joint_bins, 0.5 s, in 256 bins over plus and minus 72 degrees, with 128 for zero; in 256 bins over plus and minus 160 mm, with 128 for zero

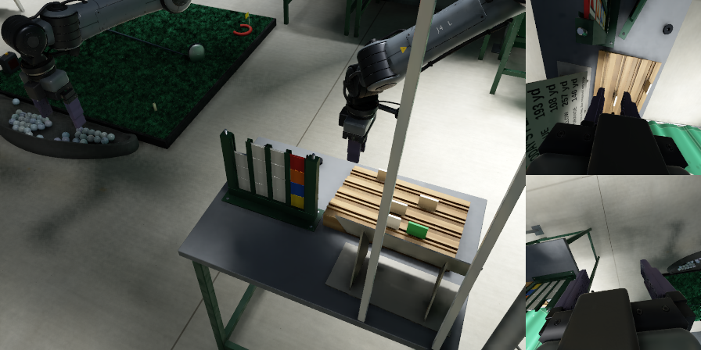R joints 16 5 18 84 -1 -100 -19, 501 -405 357, 0 0 -100, 0 -100 0, 94. L joints 51 51 -111 110 -45 -38 46, 243 241 246, 0 0 -100, -100 3 0, 32. Torso joints 786. Base. Camera 1054 428 1022, -61 -34 -72, -43 90 -6

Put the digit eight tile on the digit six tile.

128 128 128 128 128 128 128 255 117 131 116 99 163 146 96 86 128 128 128 128
